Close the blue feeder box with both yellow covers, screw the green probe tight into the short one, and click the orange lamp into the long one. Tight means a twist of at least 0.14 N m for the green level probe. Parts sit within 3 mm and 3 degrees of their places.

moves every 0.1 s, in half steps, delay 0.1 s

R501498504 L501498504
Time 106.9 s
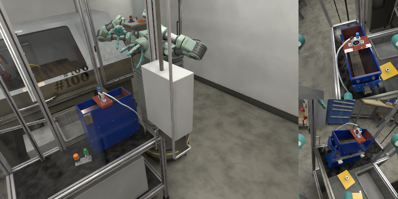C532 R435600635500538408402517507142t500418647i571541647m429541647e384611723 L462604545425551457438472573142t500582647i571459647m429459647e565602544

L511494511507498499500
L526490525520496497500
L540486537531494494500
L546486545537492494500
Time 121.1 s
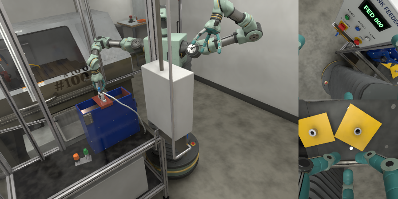C532 R383692611500600500497500600035t500474647i522512647m479512647e389614678 L570592524459581459419447475142t500582647i571459647m429459647e649587559

R475610526500504500500m494503500
R482602518
R487592513i501500500
R493574507
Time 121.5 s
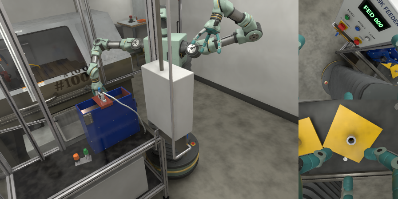C532 R378713615501600500499500600059t500462646i532519647m468519647e387619675 L570592524459581459419447476142t500582647i571459647m429459647e649587559

R497554506
R500530503
hold
hold
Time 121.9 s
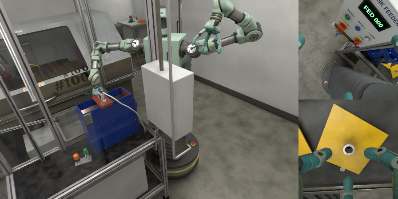C532 R377724616500600500499500600060t500462646i533519647m467519647e386624672 L570592524459581459419447476142t500582647i571459647m429459647e649587559

hold
R503514500t500504500i496498500m504498500
R503534500t500505500m505497500
R503550500501500501500i496498500
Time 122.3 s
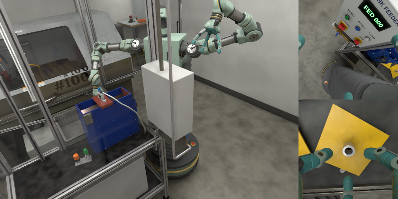C532 R377726616500600500499500600056t500464646i531518647m469518647e386624671 L570592524459581459419447476142t500582647i571459647m429459647e649587559

R501554501t500501500i499499500m502499500
R501550501t500508498i490494497m510494497
R501540501t500502500i498499500m501499500
R501524501t500506499i492496498m508495498
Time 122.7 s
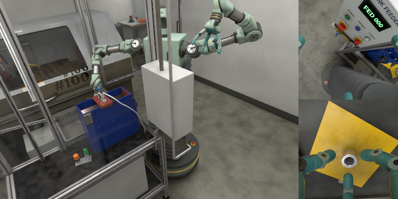C532 R377737616500600501499499600040t500471645i524514645m477513645e385631667 L570592524459581459419447475142t500582647i571459647m429459647e649587559

Rt500498501i503502501m497502501
Rm497502501
hold
Ri502501501
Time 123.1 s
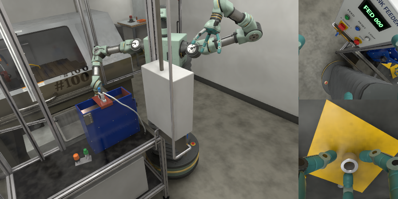C532 R377738616500600500499500600043t500470646i526515646m475514646e385631666 L570592524459581459419447476142t500582647i571459647m429459647e649587559

Rt500504500i497498500m504498500
Rt500511500i490494500m510494500
Rt500511500i490494500m511494500
Ri493496500m504498500
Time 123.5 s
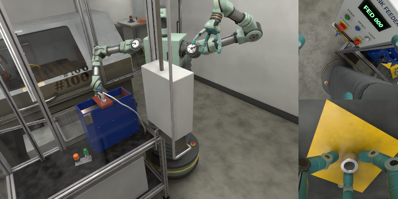C532 R377738616500600501499499600028t500478646i520512647m481511647e385631666 L570592524459581459419447476142t500582647i571459647m429459647e649587559

Rt500506497i491495496m509495495
Rt500514492i481489488m519489488
Rt500516491i479487486m521488486
Rt500518490i476486484m524487485
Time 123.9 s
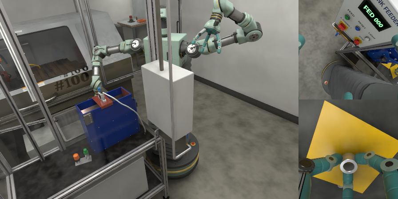C532 R377738616500600501499499600022t500481645i517510645m484509645e385631666 L570592524459581459419447476142t500582647i571459647m429459647e649587559

R501492501
R501474501
R501450501
R503418500m522487486
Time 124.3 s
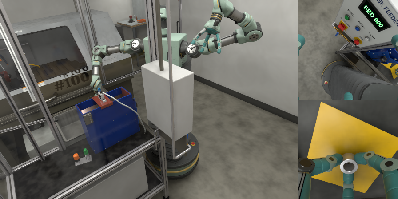C532 R377736616500600501499499600021t500482645i517510645m485509645e385631667 L570592524459581459419447475142t500582647i571459647m429459647e649587559

R504392499t500519490i474486483m524486484
R513368490500496500500t500522487i471484479m527484480
R520354477500490500500t500524486i468483476m530482477
R530350467500482500500t500526484i467482474m531481475
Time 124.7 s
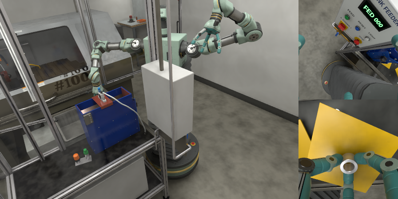C532 R378716614499600500498500600021t500482645i517509645m485509645e387622673 L570592524459581459419447476142t500582647i571459647m429459647e649587559

R537352457500478500500
R544356450500476500500
R546360445500474500500
R549362442501472499500
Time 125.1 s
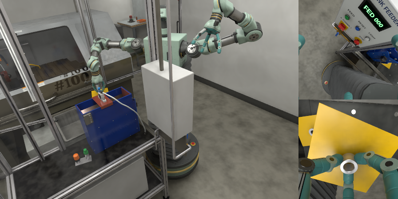C532 R386686605499600500482500598021t500482644i517509645m485509645e387616675 L570592524459581459419447475142t500582647i571459647m429459647e649587559

R552364439501472499500
R556368435501472499500e470516411 Le500500500
R562374429500472500500
R565380420500472500500
